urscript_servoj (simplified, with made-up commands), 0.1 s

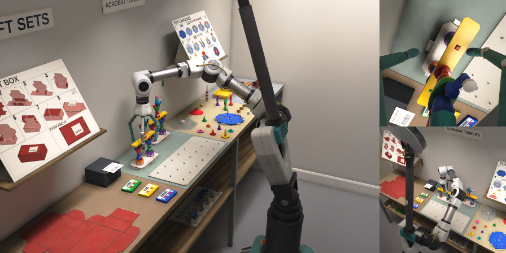R joints 140 7 -124 61 -49 83 46, 693 49 99, 1 0 -100, -100 7 -1, 104, tips 0 -58 200, 51 29 199, -51 29 199. Torso joints 127. Camera -229 1682 1002, 35 -84 -40, -92 -39 0
servoj([2.4501, 0.1151, -2.1593, 1.0598, -0.8490, 1.4477, 0.8034])
rq_move(103)
set_thumb([0.000, -0.058, 0.200])
set_index([0.051, 0.029, 0.199])
set_middle([-0.051, 0.029, 0.199])
set_torso([0.127])

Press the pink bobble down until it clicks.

servoj([2.4357, 0.1143, -2.1659, 1.0658, -0.8554, 1.4371, 0.8043])
set_thumb([0.000, -0.059, 0.200])
set_middle([-0.051, 0.030, 0.199])
set_torso([0.125])
